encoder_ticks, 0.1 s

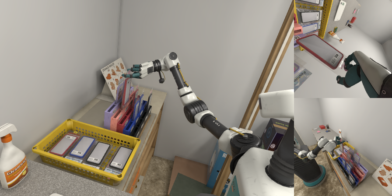R joints 68 58 62 98 -87 -133, 586 -547 1278, 99 1 -16, -4 99 -14, 39, tips 15 20 124, 21 42 63, 4 106 125, -10 38 59, -21 38 54. Torso joints 341. Base. Camera 283 418 1650, 16 -88 -45, -96 -25 13
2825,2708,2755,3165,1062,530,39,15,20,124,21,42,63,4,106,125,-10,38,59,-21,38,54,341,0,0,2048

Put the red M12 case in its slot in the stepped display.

2792,2713,2697,3222,1072,451,24,15,30,123,21,42,64,4,96,127,-10,38,59,-21,37,54,341,0,0,2048
